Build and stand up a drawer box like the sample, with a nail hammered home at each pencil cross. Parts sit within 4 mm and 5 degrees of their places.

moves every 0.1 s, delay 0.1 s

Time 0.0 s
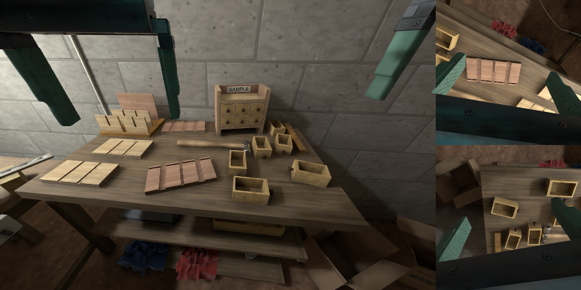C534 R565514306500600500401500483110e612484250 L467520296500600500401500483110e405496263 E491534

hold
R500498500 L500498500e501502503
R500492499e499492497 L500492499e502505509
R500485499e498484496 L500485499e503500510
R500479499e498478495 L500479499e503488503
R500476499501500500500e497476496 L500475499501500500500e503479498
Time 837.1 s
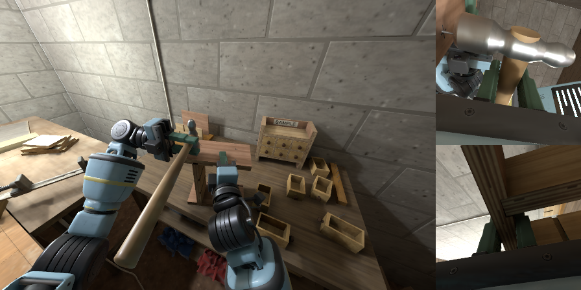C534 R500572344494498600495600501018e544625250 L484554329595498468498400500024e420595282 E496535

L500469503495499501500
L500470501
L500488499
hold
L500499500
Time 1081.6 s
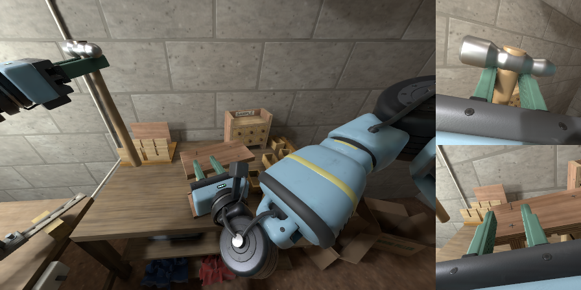C534 R487562327461503592592501539034e570523303 L438508338552488584585499447029e365566256 E496535

L500502500492500506500
L500500500496500503500
hold
hold
hold
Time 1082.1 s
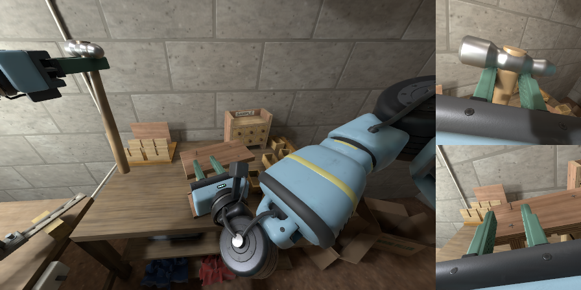C534 R487562327461503592592501539034e570523303 L437508338552500585585500448029e365561257 E496535

L500499500500500500471
hold
hold
hold
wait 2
L504502500498502498500
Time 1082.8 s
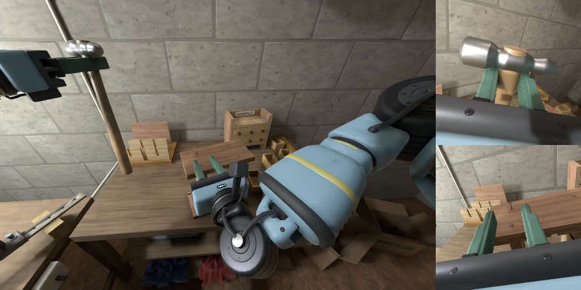C534 R487562327461503592592501539034e570523303 L437508338552500585585500448025e365561257 E496535

L507504500494504497500
L510507501490506497500
L513508500488507496500
L515510500487508495500
L515510500486509495500
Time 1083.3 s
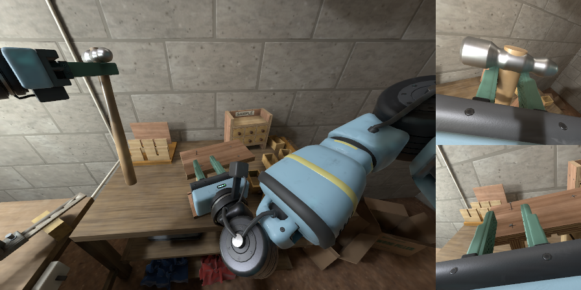C534 R487562327461503592592501539034e570523303 L443513339562511578578483440025e367561261 E496535

L515511501485509495500
L515510501486509494500
L515509500486509494500
L514510499485509495500
L515509499486509495500
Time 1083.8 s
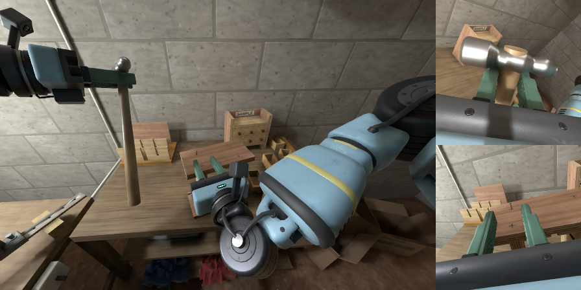C534 R487562327461503592592501539034e570523303 L451519339576524561564458436025e372561267 E496535

L515510500486509494500
L514510500485509495500
L514509500485509495500
L515508500485509494500
L514509499485508494500
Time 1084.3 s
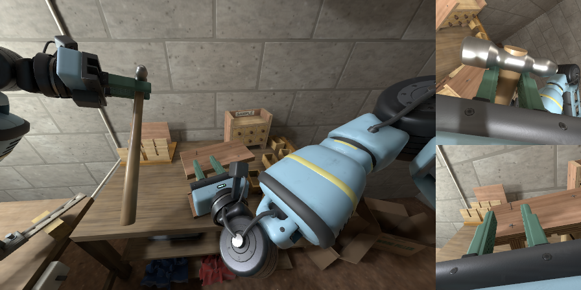C534 R487562327461503592592501539034e570523303 L459524339587529539548434442025e379563274 E496535

L514509499486508495500
L514508499486509495500
L514508500485509494500
L514508500485509494500
L514508499485509495500
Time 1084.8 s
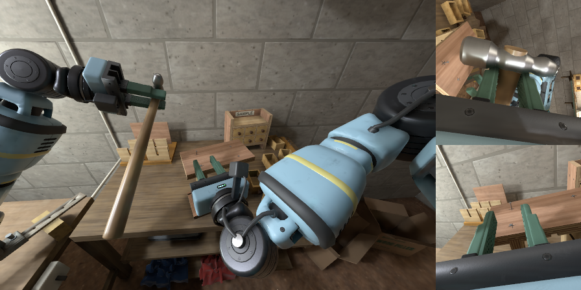C534 R487562327461503592592501539034e569523303 L467529339595527516531416456025e387566280 E496535

L514508499485509495500
L513508499485509494500
L513507500486509494500
L513507500486508495500
L513507499485509495500
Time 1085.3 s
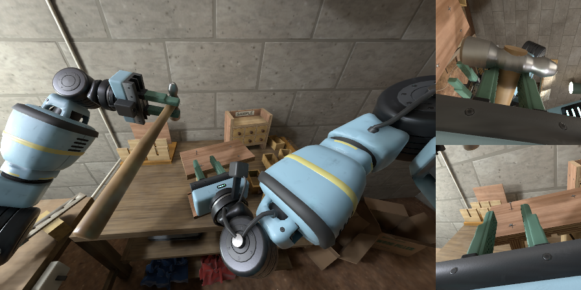C534 R487562327461503592592501539034e570523303 L474534338598518494516404477025e396569285 E496535

L513507499485509494500e516504507
L513506500485509494500
L512506500486508495500
L512507500486508496500
L510512500489506496500
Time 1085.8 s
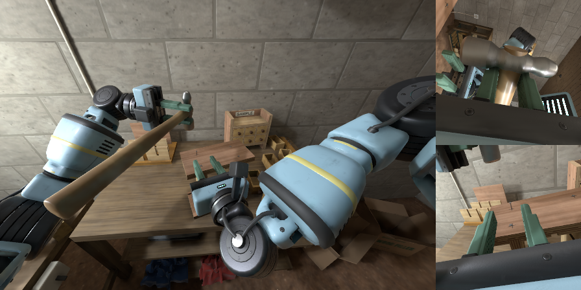C534 R487562327461503592592501539034e569523303 L481538338597504474505400503025e406572288 E496535

L507517501492504497500
L503519501
L501515500499501499500
L500509499
hold
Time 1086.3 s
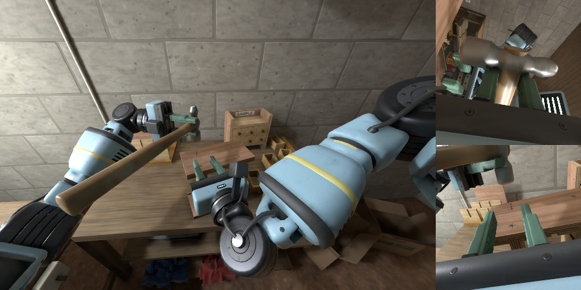C534 R487562327461503592592501539034e570523303 L483546339595498470501401510025e409577287 E496535

hold
hold
L498465498499500502500e496477507
L497446496499500503500e496466510
L497509496e495503497
L499598500e496551479
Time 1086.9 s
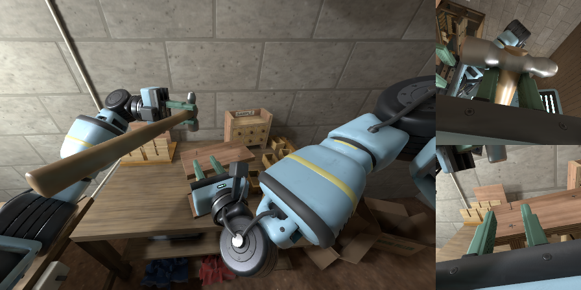C534 R487562327461503592592501539034e569523303 L482534338595501470504401509025e407572289 E496535

L499558502e498532488
L500441500e502469513
L502427499
L502520497
L499590501e498548481
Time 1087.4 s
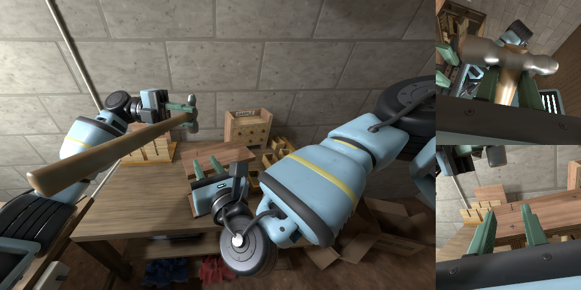C534 R486562327461503592592501539034e569523304 L482538338595502470505401509025e407576288 E496535

L497514502e498508497
L500417500e502453519
L503455498e500475510
L502568499e498535486
L498575503
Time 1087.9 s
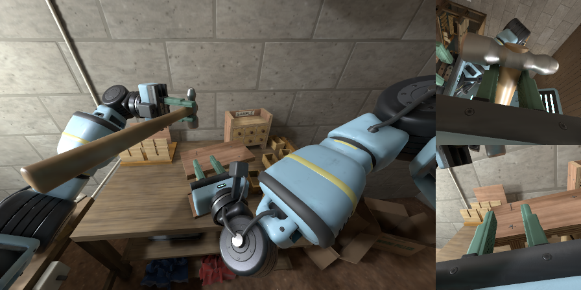C534 R486562327461503592592501539034e569523304 L482543338596502470506401509025e406579287 E496534

L497465501
L501420499e502454518
L503497497e498496500
L500589500e498545481
L497537502e499522492
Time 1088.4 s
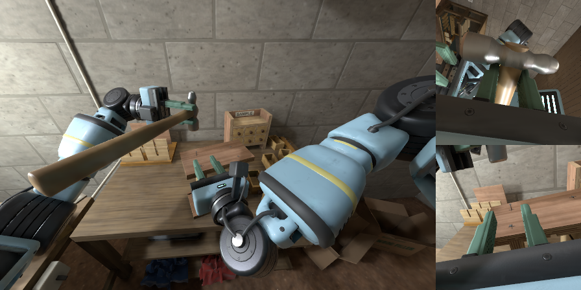C534 R486562327461503592592501539034e569523304 L482549338596502471505401510025e406581286 E496534

L499424500e502460516
L503440499
L503545498e499523490
L499585502e498546482
L497490502e500496502
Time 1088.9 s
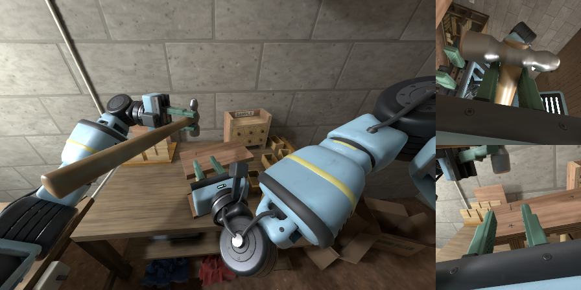C534 R486562327461503592592501539034e569523304 L482555338596501471505401511025e406582285 E496534

L500416499e502452519
L502474497e500485506
L501582499e498542483
L498559503e499533488
L498441501e502470512
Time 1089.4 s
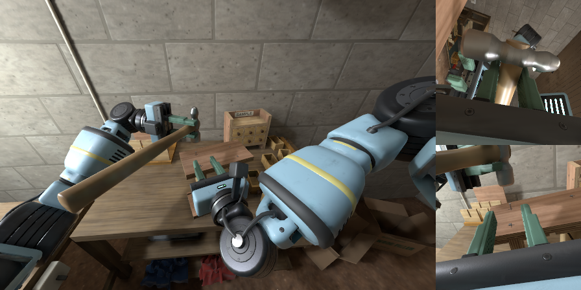C534 R487562327461503592592501539034e569523304 L482557338595498470502401510026e407582285 E496534

L502428499
L503521497
L500592501e498548481
L497537502
L499469500
